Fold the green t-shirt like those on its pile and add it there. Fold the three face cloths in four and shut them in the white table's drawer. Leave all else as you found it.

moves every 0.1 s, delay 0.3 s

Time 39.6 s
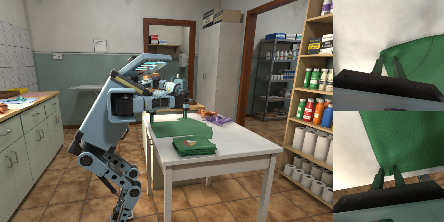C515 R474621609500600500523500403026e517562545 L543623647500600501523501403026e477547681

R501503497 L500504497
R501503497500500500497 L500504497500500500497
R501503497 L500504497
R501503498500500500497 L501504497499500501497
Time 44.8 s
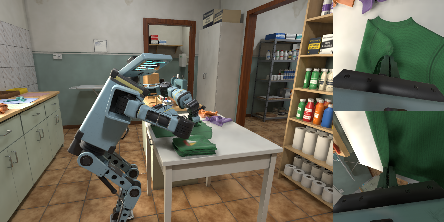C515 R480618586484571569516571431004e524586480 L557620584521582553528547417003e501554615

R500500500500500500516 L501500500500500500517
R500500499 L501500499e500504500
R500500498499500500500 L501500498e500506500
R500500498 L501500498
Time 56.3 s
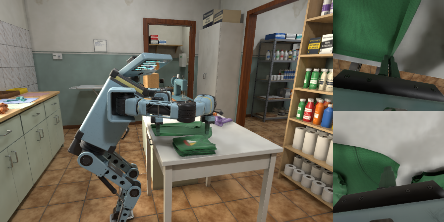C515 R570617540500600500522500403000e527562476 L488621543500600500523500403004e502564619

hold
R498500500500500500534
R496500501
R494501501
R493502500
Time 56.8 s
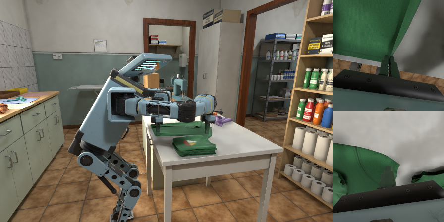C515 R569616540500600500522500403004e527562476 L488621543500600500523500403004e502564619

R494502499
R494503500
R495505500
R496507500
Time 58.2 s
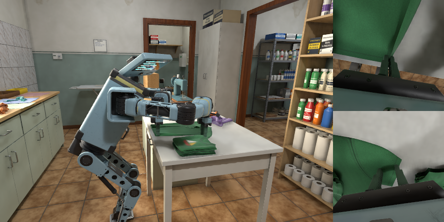C515 R565620540500600500522500403034e526564473 L488621543500600500523500403004e502564619

R500503500
R499504500
R500504500
hold
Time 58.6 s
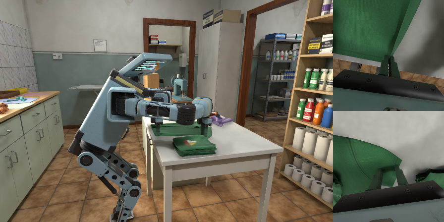C515 R565621540500600500522500403034e526565473 L488621543500600500523500403004e502564619

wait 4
R499503500501499501497
R499503501
R499504502500500500497
R499504503
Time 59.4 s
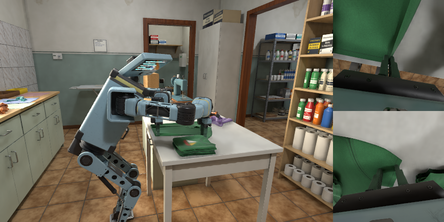C515 R565621540500600500523500403032e526565473 L488621543500600500523500403004e502564619

R499503503500500500497
R499503503
R499503503501500501497
hold
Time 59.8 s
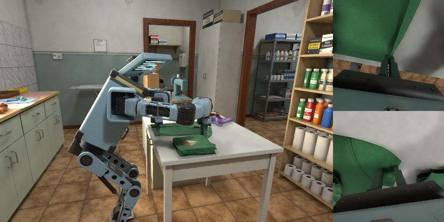C515 R565621540500600500523500403027e526565474 L488621543500600500523500403004e502564619

R499503502500500500497
R499504503
R499503503500500501497
hold
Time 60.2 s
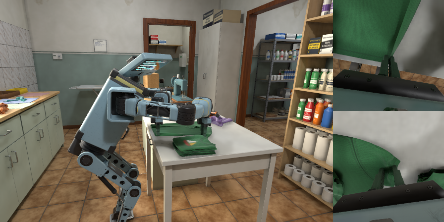C515 R565621541500600500523500403021e526565474 L488621543500600500523500403004e502564619

R499504501501500500497
hold
R499503500500500500497
hold
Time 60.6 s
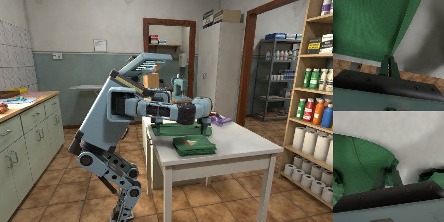C515 R564621542500600500523500403016e526565475 L488621543500600500523500403004e502564619

R500504500500500501497
hold
R500503500500500500497
hold
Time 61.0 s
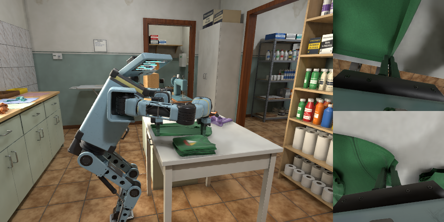C515 R564621542500600500523500403010e526565475 L488621543500600500523500403004e502564619

R499504500500500500497
hold
R500503500
R500501501 L500499501
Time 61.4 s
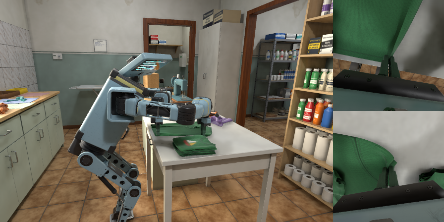C515 R564621542500600500523500403004e526565475 L488621543500600500523500403004e502564619

R499496502499500499500 L500498501499500500500
R498488505498500498500 L500496502497500500500
R498480509497499497500 L499494504496501499500
R497477512496499496500 L499493506496501499500
R497478513496500495500 L498493506496500499500
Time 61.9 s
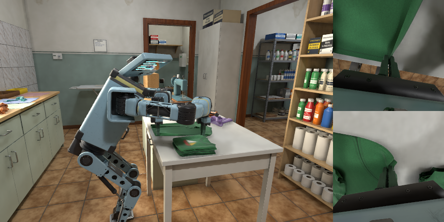C515 R564619543501600499522499403004e527564476 L488620543500600498523498403004e502564620

R497481514496500495500 L499494506495500499500
R496483517496500496500 L499495506495500499500
R495484519495500496500 L498495506496500499500
R495485521495500496500 L498495507496500499500
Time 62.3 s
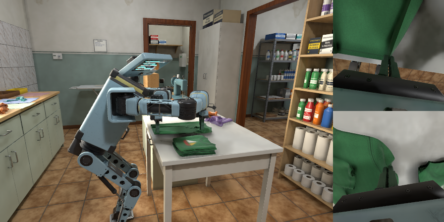C515 R563609549508599493523491403004e528559482 L487617546502600491522491403004e502563626

R495486523496500495500e502485524 L498495507496500499500
R494487525496500495500e501487525 L498496508496500499500
R494489525496500495500e501492529 L498497507495500499500
R494493524496500496500e500494529 L498497507495500499500
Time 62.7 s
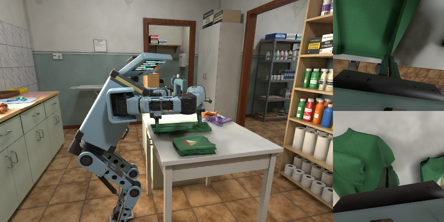C515 R560603558515598486522483404004e530554492 L486614549503599485522485404004e501563633

R494497523496500496500e499495528 L498498508496500499500
R495501523496500495500e498497529 L499500507496500499500
R495505523496500494500e497499529 L499501507495500499500
R495509523496500494500 L498502507495500499500
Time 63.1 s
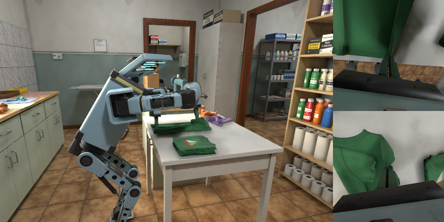C515 R558599569521596480520476405004e530551505 L485613552505597478522478405004e500565639

R494514522495499495500 L498503507495500499500
R494516522495499495500 L498503507495500499500
R495516521496500494500 L499503507495500499500
R496517519496500494500 L499505507495500499500
